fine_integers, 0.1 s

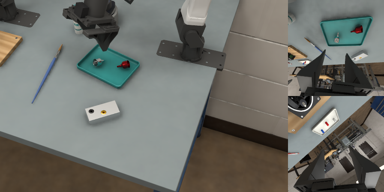R 284 -321 131, 82 10 -56, 21 86 46, 75. L 179 60 92, 32 -21 -92, 55 83 0, 60. Camera 879 374 802, -61 -16 -78, -28 96 2
28442,-32121,13096,5085,21331,4083,7500,17931,5962,9168,7963,26417,-1540,6016

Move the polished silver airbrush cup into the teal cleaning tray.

28443,-32118,13098,5083,21331,4083,7500,17846,6024,9444,7962,26439,-1517,6015
